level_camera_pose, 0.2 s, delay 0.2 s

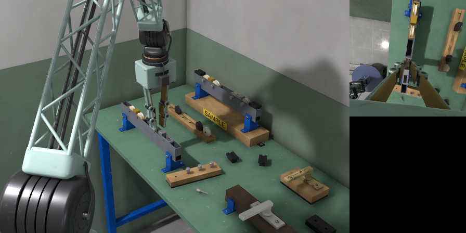R -63 850 1424, 1 100 1, 84 -2 55, 26. Base. Camera 991, 0 50 86, 100 0 0
R484712606501600501584498555026 B500500500

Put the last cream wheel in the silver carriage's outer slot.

R498710614501600500584499555028
